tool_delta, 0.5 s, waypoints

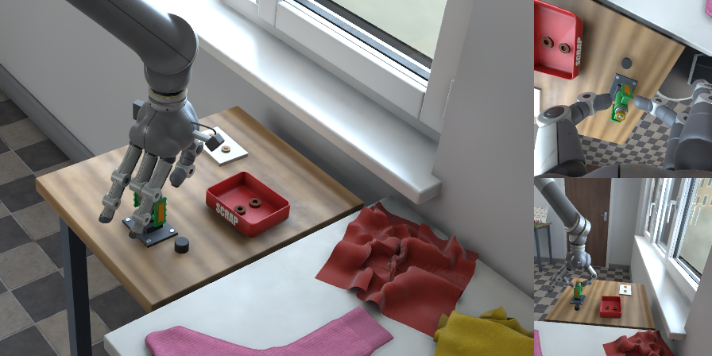R -95 902 1136, 0 100 0, -54 0 -84, 33, tips 0 -29 158, 30 115 165, 0 27 160, -30 116 164. Base. Camera 1007, 5 60 80, 100 -8 0

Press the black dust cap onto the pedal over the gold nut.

R548502565500499488501t500500500i500510492m500500500r500509492 B500500500
